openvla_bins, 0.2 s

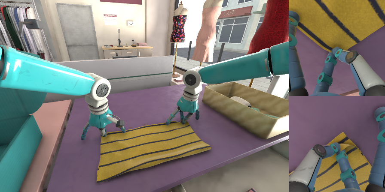R 175 111 567, -4 83 55, 26 54 -80, 0, tips 0 -2 123, 75 0 121, 0 5 127, -75 0 122. L -156 149 487, -5 83 56, 26 55 -80, 0, tips 0 0 123, 75 0 122, 0 -7 128, -75 0 122. Base. Head -12 26. Camera 1167, 0 -90 -44

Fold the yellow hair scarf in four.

128 128 128 128 128 128 0 128 127 129 128 128 128 128 129 129 128 128 128 128 128 128 128 128 128 0 128 128 128 128 128 128 128 128 129 128 128 128 128 128 128 128 128
